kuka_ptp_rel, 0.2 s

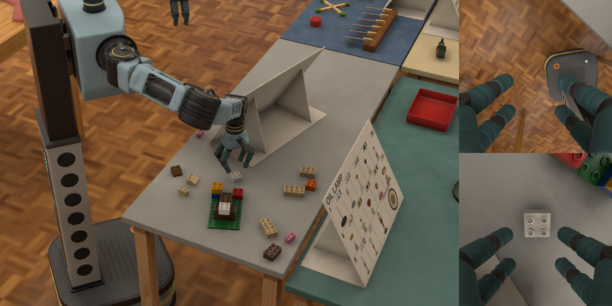R joints 88 65 -121 114 -106 61 49, 388 -283 53, 0 0 -100, -100 -7 0, 44, tips 19 -30 131, 19 30 131, -19 30 131, -19 -30 131. L joints 117 67 -103 122 -75 95 -46, 392 250 311, 0 0 -100, -18 -98 0, 44, tips 18 30 131, 19 -30 131, -19 -30 131, -19 30 131. Torso joints 719. Base. Camera -277 -1874 1429, 30 73 -61, 93 -37 1

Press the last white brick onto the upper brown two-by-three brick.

R: PTP_REL {A1 -0.09, A2 -0.09, A3 0.00, A4 -0.11, A5 -0.03, A6 -0.08, A7 0.01}
L: GRIP(43.7)
